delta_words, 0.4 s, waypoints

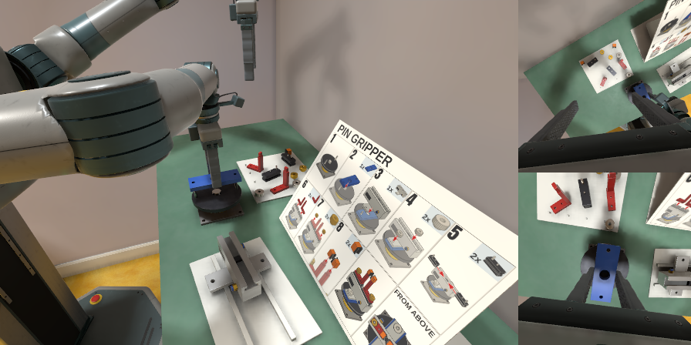R -133 413 616, 0 100 0, 31 0 -95, 49. L -30 180 803, 0 100 0, -2 0 -100, 128. Base. Camera 519, -2 55 84, 100 3 0

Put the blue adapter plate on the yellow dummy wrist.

R down 8 near 1 ccw 1 close 10 B500500500
